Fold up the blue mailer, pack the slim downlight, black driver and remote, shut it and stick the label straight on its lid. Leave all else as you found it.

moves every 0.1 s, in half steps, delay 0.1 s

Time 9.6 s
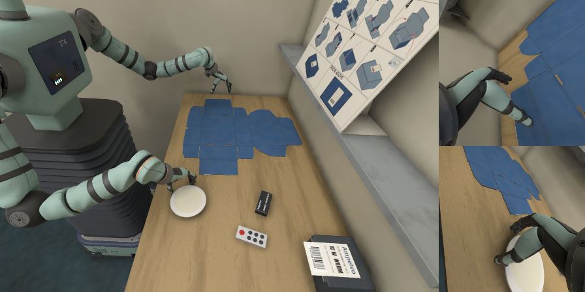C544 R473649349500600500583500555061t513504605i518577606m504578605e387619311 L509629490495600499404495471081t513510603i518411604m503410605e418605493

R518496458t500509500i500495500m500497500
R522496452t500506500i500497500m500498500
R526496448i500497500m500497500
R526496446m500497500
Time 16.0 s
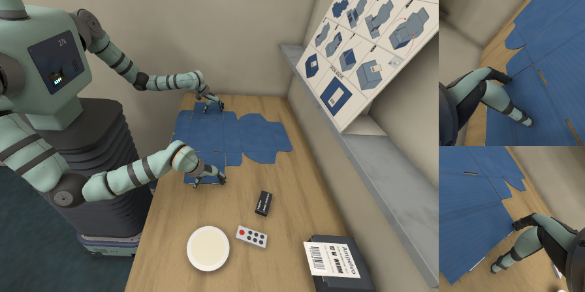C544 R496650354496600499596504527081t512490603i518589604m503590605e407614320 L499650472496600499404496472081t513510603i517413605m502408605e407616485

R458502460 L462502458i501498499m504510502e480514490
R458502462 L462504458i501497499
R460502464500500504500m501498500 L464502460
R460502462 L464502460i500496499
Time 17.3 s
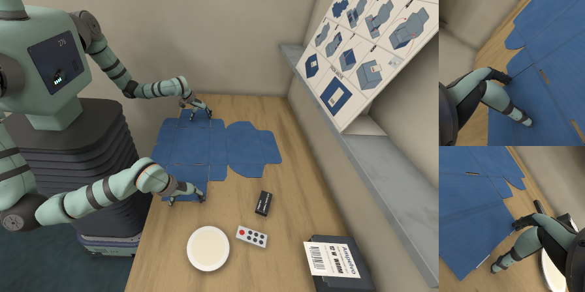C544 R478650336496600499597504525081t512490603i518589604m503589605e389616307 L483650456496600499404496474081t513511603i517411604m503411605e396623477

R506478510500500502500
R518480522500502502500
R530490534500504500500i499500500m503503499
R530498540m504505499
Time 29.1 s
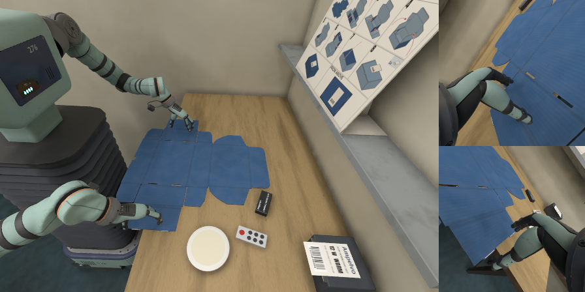C544 R450643313500600501597500526080t512493604i518585605m504585605e360614282 L463642426495600501402495519078t513507604i517419607m503415606e389615479

hold
hold
R478496530504492492500t500502500i500498500m500498500 L498498486500516500500t500499500m500501500
R460494558510486484500t500506501i500497501 L496500470500532498500t500496501
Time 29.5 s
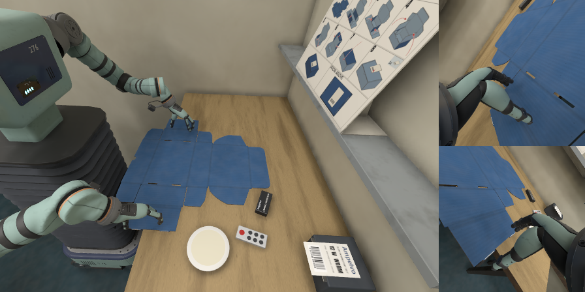C544 R450643315501600501596499527080t512493604i518585605m504585605e360614282 L463643426494600501402494521078t513507604i517419607m503415606e389615479

R454494568510484480500t500503500i500498500 L494500466498536498500t500491502i500499500m500502500
R454496568510484480500t500504501i500497500m500499500 L496500466498536498500t500499500i500498499
R456496568512484480500t500512501i500492501m500496500 L498500466498536498500t500498500i500497499m500501500
R458496568512484482500t500503500i500498500m500495500 L498502468498536500500t500503499i500496499m500501500
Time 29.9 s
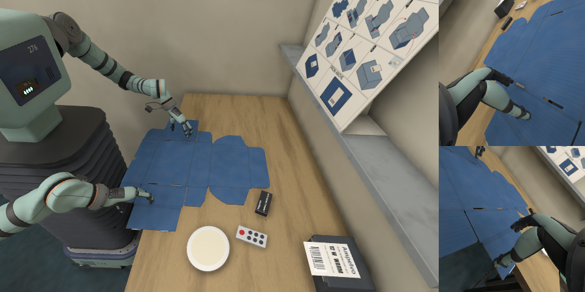C544 R440642330515598509591483537071t513498605i517581606m504583605e349616286 L463643419497600502412496547072t513502606i517419607m503417606e392613480

R456498568510484482500t500499500i500501500m500499500 L498502466498536500500i500498499m500501500
R456498568510482480500t500503500i500497500m500498500 L498500466496536498500t500501499m500502500
R456496568512482480500t500499499i500501499m500498500e454498522 L498500466496538498500i500501499
R456496566512484482500t500501499i500498499m500495500 L498500466498536500500t500498500i500499500
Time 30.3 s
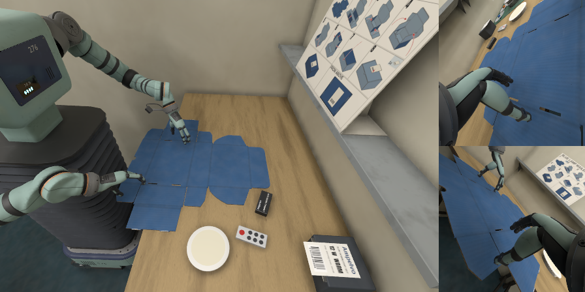C544 R431642345528594519582466547063t513503605i517578606m504580605e337617292 L463645411498600501429497570073t513503605i517418606m503418606e397610480

R456496566510484482500t500501499i500498499m500495500 L498500466498536500500t500490501i500505501m500504500
R456498566510482482500t500504500i500495500m500495500 L498500466498536498500t499499500i500502500m500499500
R458500566512482482500t500503500i500498500m500499500 L498500466498536498500t500496500i500502500m500501500
R460504562512482482500t500510500i500493501m500497500 L496500466498536500500t500503500i500497499m500501500
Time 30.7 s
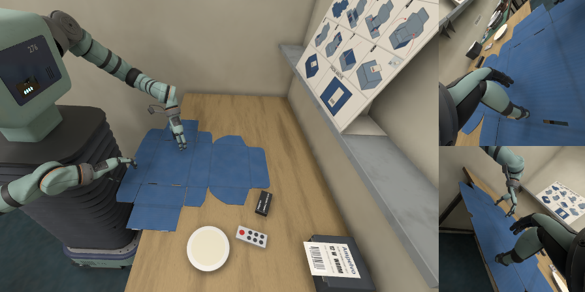C544 R422642361537587531569452553057t513505605i517575605m504574605e329616296 L463645403499600501451499587066t513498605i517421606m503419606e403608477

R468516554514480484500t500503500i500496500m500496500 L496500466498536500500t500501500m500500499
R478530544514478486500t500507500i500494500 L498500470498532498500t500496500i500502500m500501500
R488540538514478488500t500501500i500500499m500498500 L498508478498524498500t500500499i500501500m500501500
R496540532512480490500t500502500i500499500 L498516486500514500500t499500500
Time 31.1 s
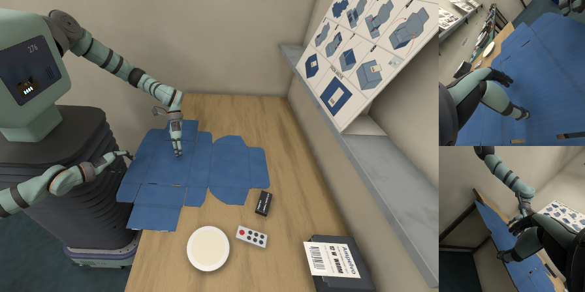C544 R416646373542579545554438557046t513511605i517569605m504570605e332615291 L462646396500600500475500597065t513497605i517420606m503420605e409606473

R514528524506486492500t500506500i500496500m500497500 L498518494500506500500t500503500i500501500
R532514520504492496500t500500499i500499500m500499500 L498518500t500502500
R536496518t500498500i500499500m500498500 L498512502
R532482512 Li500499500
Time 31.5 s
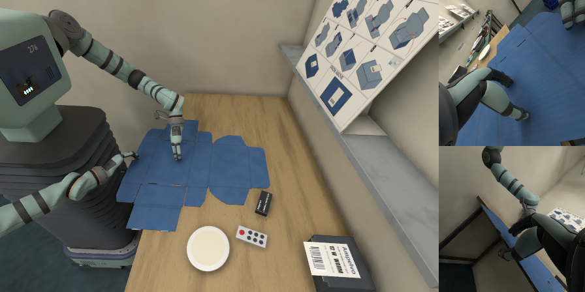C544 R421651379542574553546433558041t513514604i517567605m504569605e347616287 L462650394500600499480501598066t513500605i517421606m503422605e409607470

R520464506 Lt500495500i500502500m500502500
R512448502 Lt501494500i500503500
R516442500t497504500 L498508504
R524444500t496505500 Lt501495501
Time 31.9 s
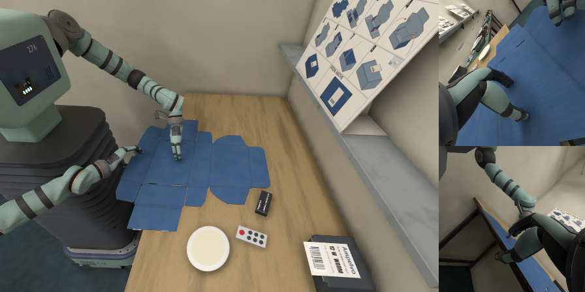C544 R424644380542574553546433558048t515507605i517567605m504568605e349618288 L462650394500600499480501598066t512500604i517421606m503422605e410607470

R534450500498500500500t496506500 Lt501496501m501501501
R540456498498504502500 Lt501497501i500501500
R540466494494512506500t497506500 Lt501498500
R538478488488520510500t497507500 Lt500499500
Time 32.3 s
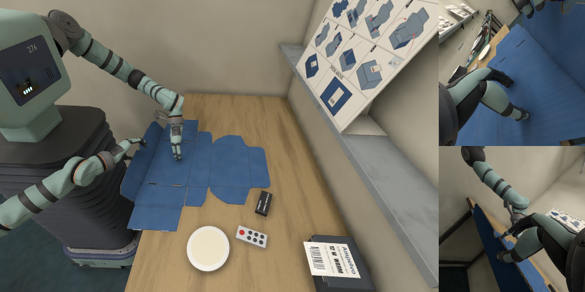C544 R432634379542575551549434557047t513508605i517567605m504568605e352619290 L462650394500600499480501598065t512499605i517422605m503421605e410607470

R536484484486524512500t497508499
R536488484484528514500 Li500499500
R536492484484530516500t496507499 Lm500501500
R536496486486530518500 Lt501501500
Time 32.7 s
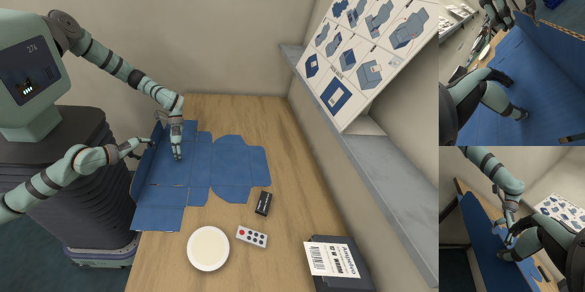C544 R440632376542584535566446553043t514512604i517567605m504568605e349625305 L462650394500600499480501598064t512498605i517422605m503421605e410607470

R538502490486530518500t495504499e524512560
R538506494486530518500e542508538 Le492508496
R536510496488530518500t494502499e546506530 Lt501502500
R534514496490528518500e548502526
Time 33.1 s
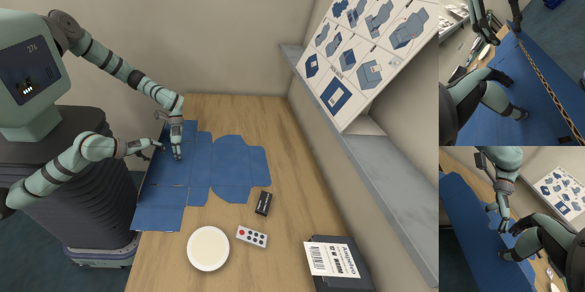C544 R448634373534592517583461540042t513513604i517567605m504568605e354628319 L462650394500600500480500598064t512498605i517421605m503421605e409607469

R530514496492522514500e544500514
R526516496494516510500t496501500e536498502
R520518498e528498490
R514516498e520496480
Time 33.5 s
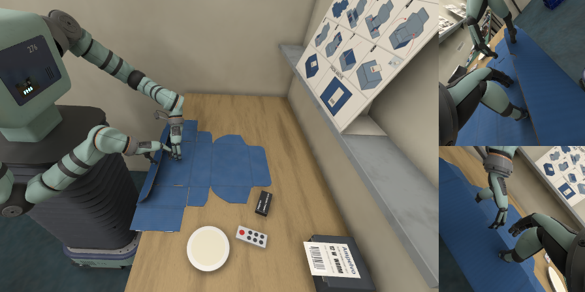C544 R454638372527596508592472528043t511513604i517567605m504568605e364628322 L462650394500600500480500598064t512498605i517421605m503421605e409607469

R512518498500500500500e516496476
R512522498t498501501e516496476
R510522496
Rt499501501
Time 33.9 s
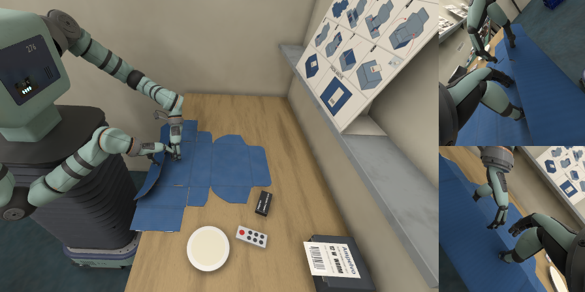C544 R455639372526596507592473527043t511512604i517567605m504568605e368627319 L462650395500600500480500598063t510497605i517421605m503421605e409607469

Rt499501501
Rt499501501
Rt500500501
R506514498
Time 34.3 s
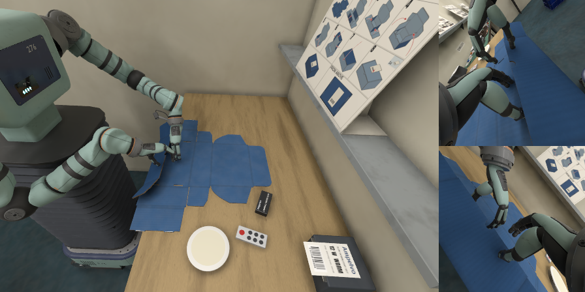C544 R456640372525596507593474527043t511512605i517567605m504568605e368627319 L462650395500600500480500598063t511497605i517421605m503421605e409607469

R502510498t500499500e498498484
R500506498e500498480
R500504500e500498484
hold
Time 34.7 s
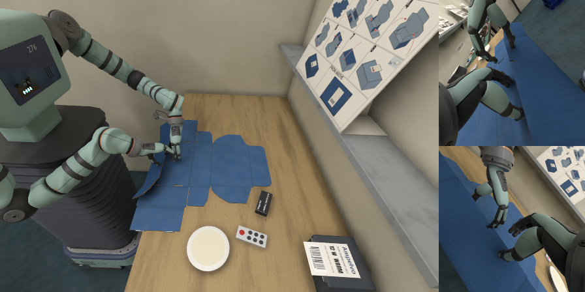C544 R455639372526596507593473527043t512512605i517567605m504568605e369627318 L462650394500600500480500598064t511498605i517421605m504422605e409607469

Rt500499500
Rt500499500
hold
Rt501498500
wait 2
